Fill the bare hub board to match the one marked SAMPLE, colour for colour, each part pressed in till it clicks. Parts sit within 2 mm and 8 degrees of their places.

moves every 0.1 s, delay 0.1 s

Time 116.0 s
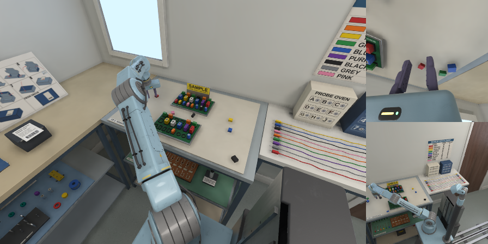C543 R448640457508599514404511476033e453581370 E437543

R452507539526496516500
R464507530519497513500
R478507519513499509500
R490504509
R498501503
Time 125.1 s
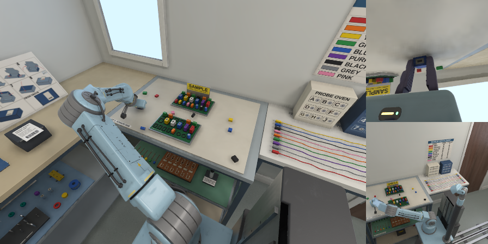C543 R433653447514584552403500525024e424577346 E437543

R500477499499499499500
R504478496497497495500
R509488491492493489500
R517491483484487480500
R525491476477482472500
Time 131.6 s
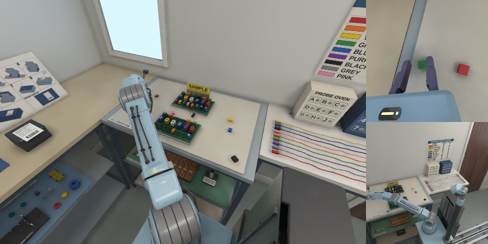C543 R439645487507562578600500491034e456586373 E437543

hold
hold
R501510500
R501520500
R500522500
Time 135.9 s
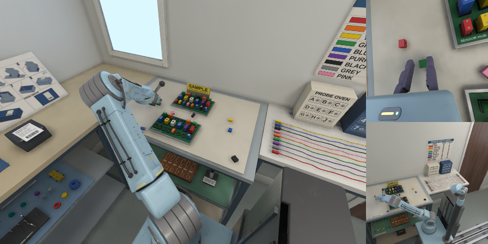C543 R466645456527566570587514453027e441567353 E437543

R499494499496516541500e568470512
R498494498493517540500e567479512
R497495498490518540500e565487511
R499495498487520540500
R497498498483521540500
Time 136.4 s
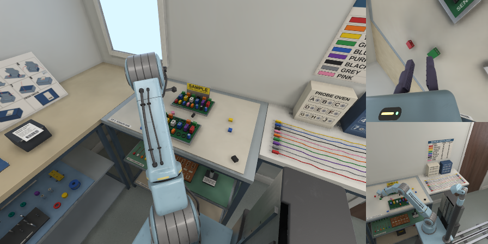C543 R465643455493581558539556427027e472554359 E437543

R497499498479523540500
R498500498475524538500
R497502498472524536500
R498504498473520531500
R499506498479514522500
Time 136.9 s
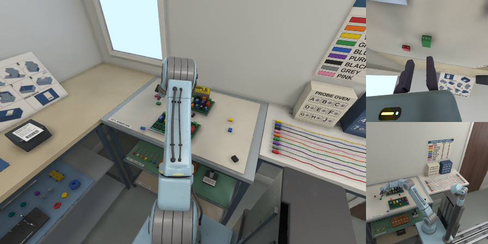C543 R463643453456583534471522407027e496559366 E437543

R499506499486509513500
R499504499493504505500
R500501500498501501500
hold
hold
hold
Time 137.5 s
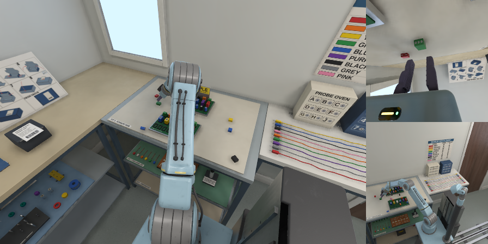C543 R463645453445580526458500409027e500564369 E437543

R498509500
R497516501500499500500e497509506
R498517501
R499513500
R501512499
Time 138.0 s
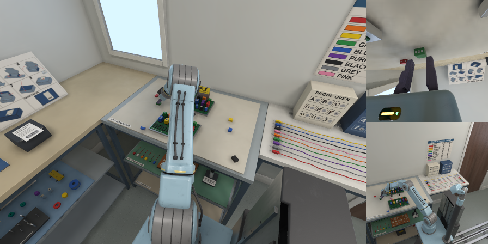C543 R462651453445580525459500409027e499567371 E437543

R500511500500500500473
R500506501
R500501502
R501500501
hold
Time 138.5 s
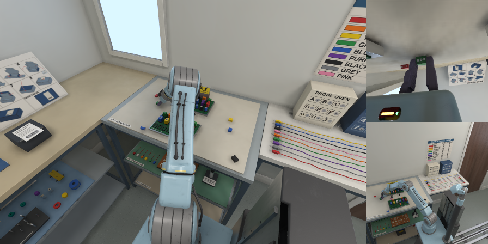C543 R462654454445580525459500409019e500570373 E437543

hold
hold
R500488500
R500477499501499499500
R504478495505497496500
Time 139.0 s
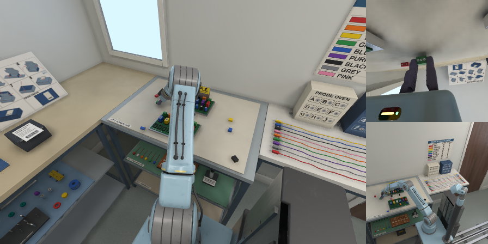C543 R462651453445580525459500409018e499569372 E437543

R508487490510493491500
R515490482519487481500
R520489475526482473500
R524489469528478466500
R526492470525478463500
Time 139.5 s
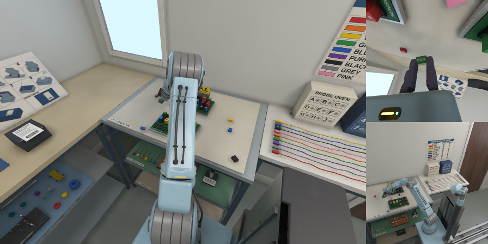C543 R470643445464584541487539409018e500554361 E437543

R522493472520479463500
R520494475515482465500
R518496478512484468500
R516498481509486472500
R515499483506489474500
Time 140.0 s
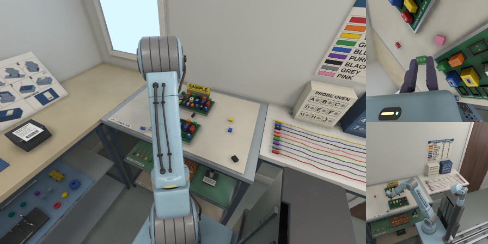C543 R481640430499579561549554431018e486539346 E437543

R513498485505490474500
R513497485504490474500
R514499484503491474500
R514500484502492474500
R513499485502492474500
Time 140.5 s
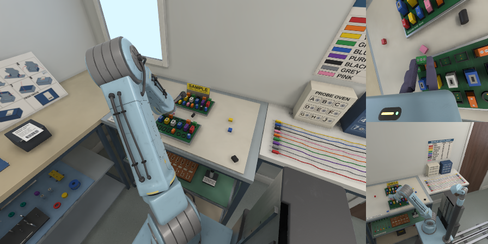C543 R488639421521570568581527448018e462540338 E437543

R512501487501493477500
R509504490500496481500
R505509495500498489500
R501511498
R502508500
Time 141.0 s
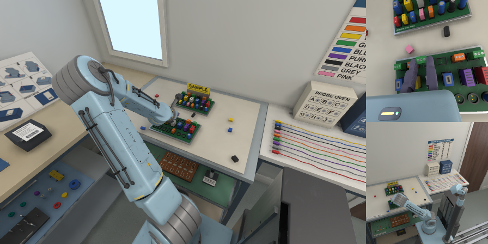C543 R493641416535560572590500456018e442549336 E437543

hold
hold
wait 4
R500504499499500500500
R500508498
R500508498499499500500e502502505
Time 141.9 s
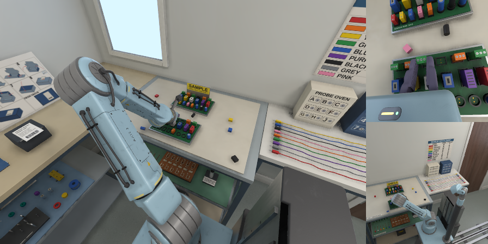C543 R493643416535561571590500456018e441551337 E437543

R500507499e502502505
R501506500e500503504
R500507500e499504504
R500507500e498505505
R500508500e498505505
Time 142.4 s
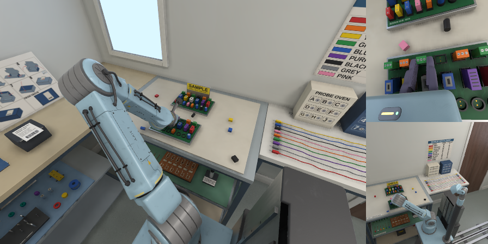C543 R493647415535561571590500456018e441552340 E437543

R500509500e498505505
R500508500e499504504
Re500504504
hold
R500507500
R500504500
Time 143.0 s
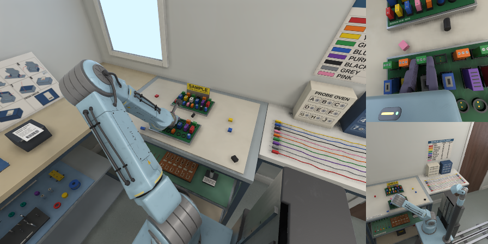C543 R493647415535560572590500456018e441553341 E437543

R500502500498500499510
R500501500498500499504
hold
hold
hold
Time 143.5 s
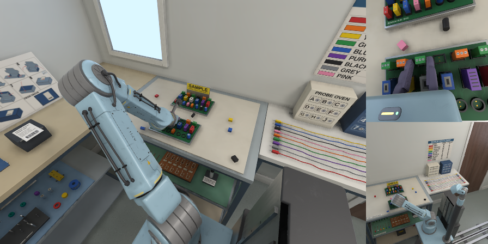C543 R493647415536561571590499456028e440553340 E437543

hold
R500500500
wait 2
R500497500
R501491499
R501479499
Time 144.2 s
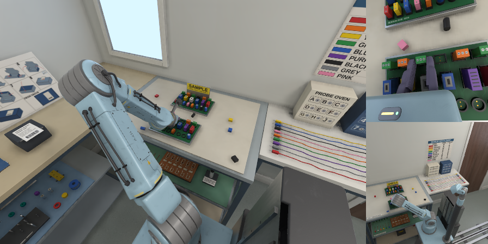C543 R493647415535561571590499456023e441553340 E437543

R501470500
R503476502503495503500
R506489503505491507500
R509497504505488511500
R507499505504486514500e558483513
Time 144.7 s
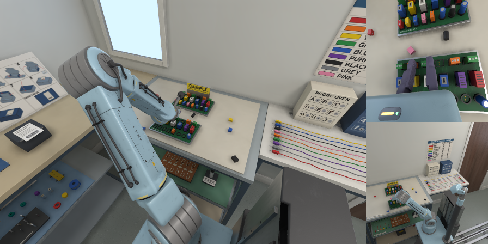C543 R495637415527560575593505463023e451543335 E437543

R508500505503485516500e553490513
R508500504502484516500e545496514
R508501504498485516500e540499513
R508502504494486516500
R508503504493487516500
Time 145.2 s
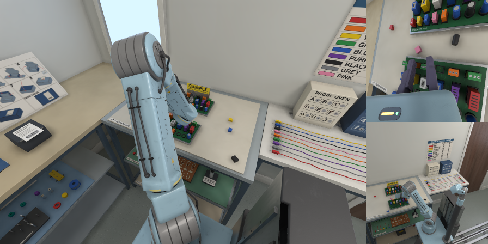C543 R499637418490560580594531488023e477538342 E437543

R508502504493487516500
R508502504490486515500
R509503505486487514500
R509504505483488513500
R509503505482488512500
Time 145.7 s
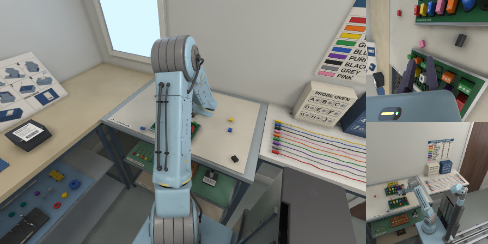C543 R503638420455564562583556502023e496541348 E437543

R510504504479489509500
R510505505475490505500
R510505506472491501500
R512506506470493497500e500528526
R513507506469498489500e483532529
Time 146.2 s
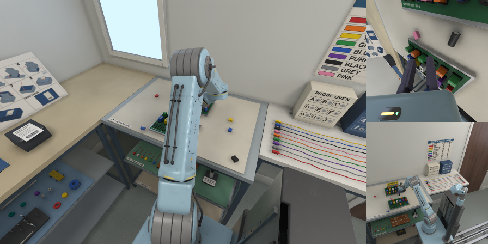C543 R508640423438575521575565491023e505551358 E437543

R513509507467501481500e475535530
R512509508470506473500
R514510508475511469500
R510510507484511473500
R507509505492508481500
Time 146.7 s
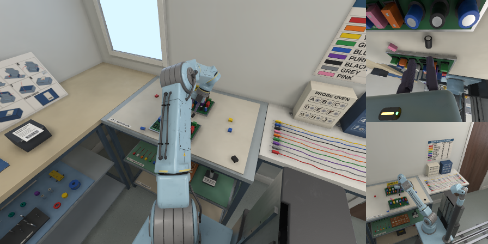C543 R516644426469592477589519459023e494568372 E437543

R504505502497505490500
R501502501499502496500
R500501500
hold
hold
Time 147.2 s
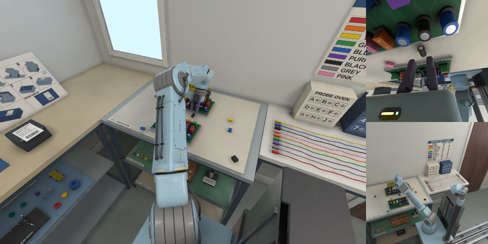C543 R518646428484595471587499451023e489572374 E437543

hold
R499509499500502501500
R498518498500503501500
R498520499500502500500
R499515500500501500477
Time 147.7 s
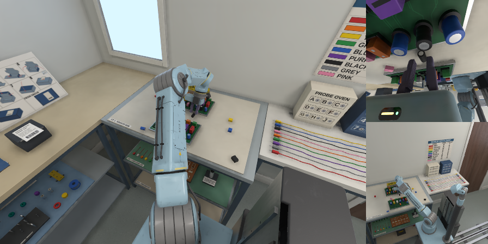C543 R517651427483594472586500449023e489574375 E437543

R499509500500500500500
R499503501
hold
hold
hold
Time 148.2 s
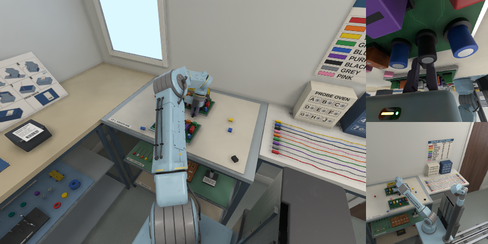C543 R517654427483594472586500449014e488576376 E437543

R500488500
R499477499501500500500
R498474495506503502500
R496479490512506504500
R495483485518509503500
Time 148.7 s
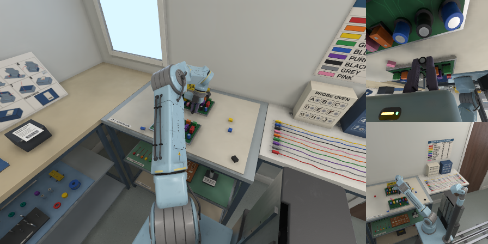C543 R516646426480596478584505446014e487570373 E437543

R494487482521511502500
R494489482523512501500
R494490480524514498500
R492491479523516494500e476466459
R492492478523518491500e472471458
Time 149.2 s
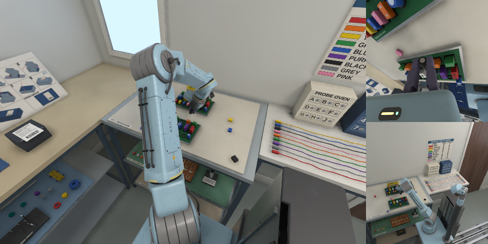C543 R513639416480595523571530436014e480548355 E437543

R493493478520518489500e474477461
R496495481513515488500
R496498486508512487500
R495498488507511486500
R495498486507511487500e465504484
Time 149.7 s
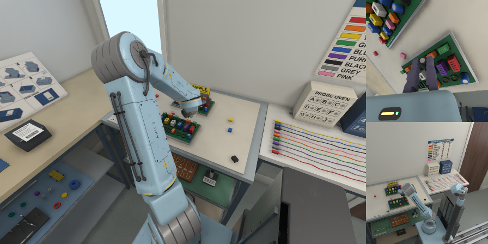C543 R509637406510586550559535428014e467537337 E437543

R495499486506512486500e447516488
R494500484505513482500
R493500483504513479500
R493499483503513478500
R492500481501514475500
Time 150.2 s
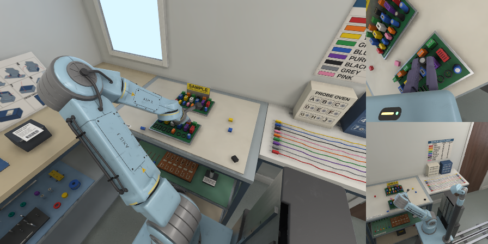C543 R507636397547572551551525418014e439547329 E437543

R491502477500516470500e442551482
R491505476499516468500e446559485
R491510479498513473500e458556491
R494515485498510480500
R498516493499506489500
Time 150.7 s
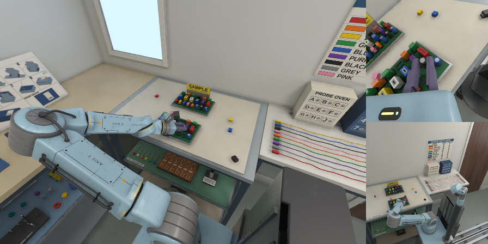C543 R503638386586538533535503406014e410573320 E437543

R499515498
R500509500
R500504501
hold
hold
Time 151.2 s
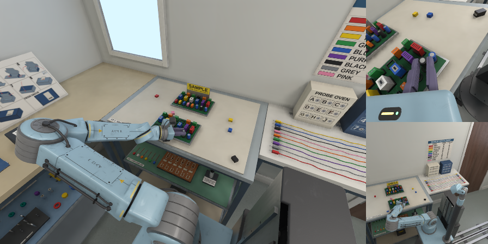C543 R502643384590532530532500405014e406583322 E437543

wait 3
R500503501
R499506501
R499507501
R499505500
R500503500
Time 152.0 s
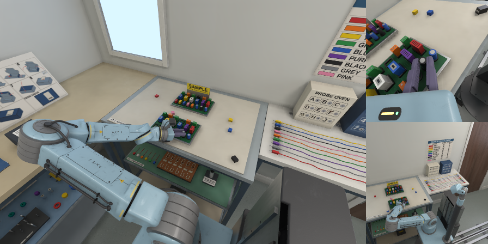C543 R502645385590532530532500405014e405585323 E437543

hold
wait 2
R500500500
R500501500500500499500
R500503500
R500505500
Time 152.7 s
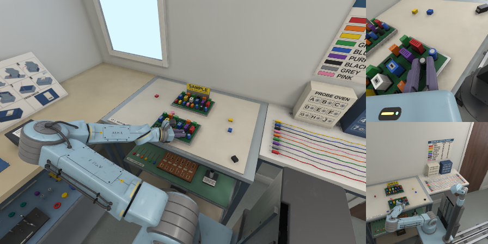C543 R502646385590532530532500405014e405586323 E437543

R501507500
R500509500
R500509500
hold
hold
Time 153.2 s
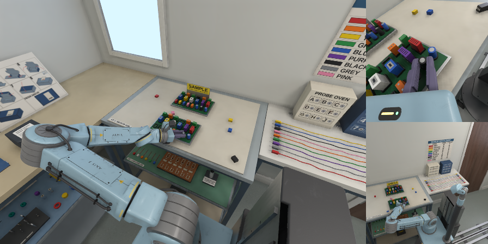C543 R502647385591530530531501405014e404590323 E437543

R500505500
R500501500498500502510
R500501500499500502507
hold
hold
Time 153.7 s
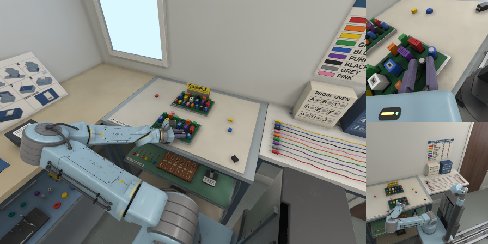C543 R502647385590531530531500405021e404588323 E437543

hold
hold
R500496499
R500491498
R500479498
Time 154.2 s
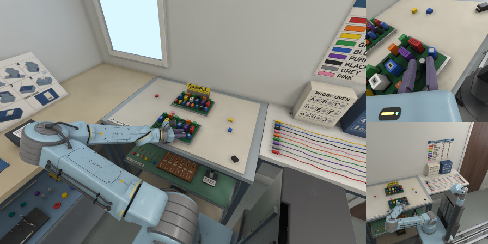C543 R502646384590532530532500405021e405587323 E437543

R499470499500500501500
R494476501502499506500
R487489504504499513500
R475497507505499524500e529448488
R467500509506499533500e540440487
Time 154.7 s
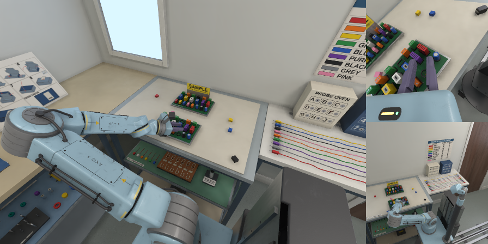C543 R498636385584543532532508406021e411571318 E437543

R462502510506501538500e551439491
R462504510505503540500e560443499
R462504510503503539500e563451505
R466503508501504535500e559463510
R468503509499505532500e556473514
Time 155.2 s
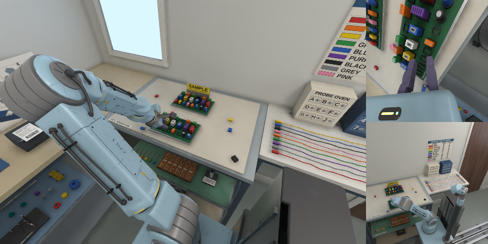C543 R478638390540584536513534407021e438541315 E437543

R470504508498505531500e552480517
R472505507497505529500e547487519
R474505507496505527500e540493520
R474505507495504526500e533498521
R472506507493505528500e526503524
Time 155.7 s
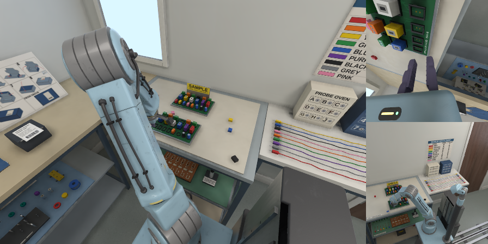C543 R463641394495595530487530405021e462532323 E437543

R469508507490506531500e518509529
R469509508489505531500
R475509508491504525500
R483508505493503518500
R491506502496501509500
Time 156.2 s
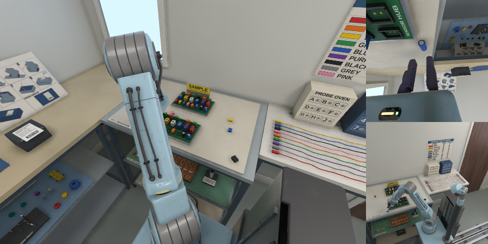C543 R448644398452586519470504405021e472536337 E437543

hold
hold
hold
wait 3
R501501499
hold
